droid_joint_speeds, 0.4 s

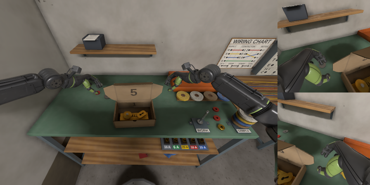R joints 61 54 -55 96 73 -54 45, 575 -202 185, 1 51 -86, 100 2 3, 36, tips 15 21 124, 24 73 125, 7 73 125, -10 40 66, -22 39 59. L joints 101 59 -111 100 84 -31 55, 567 211 190, 4 -49 -87, -100 -1 -4, 36, tips 15 -21 124, 24 -72 125, 6 -72 125, -10 -40 66, -21 -39 60. Torso joints 472. Base. Camera 106 -4 594, 72 -3 -69, -5 -100 0

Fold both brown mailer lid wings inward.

[0.01, -0.06, -0.02, 0.01, -0.06, -0.03, 0.08, 0.67, 0.000, 0.010, 0.000, 0.000, -0.012, 0.001, -0.002, -0.010, 0.000, 0.000, 0.000, 0.000, 0.000, 0.000, 0.000, -0.02, -0.08, 0.01, -0.02, -0.05, -0.01, 0.09, 0.68, 0.000, -0.011, 0.000, 0.000, 0.010, 0.000, 0.000, 0.012, 0.002, 0.000, 0.000, 0.000, 0.000, 0.000, 0.000, 0.000, 0.000, 0.000, 0.000]
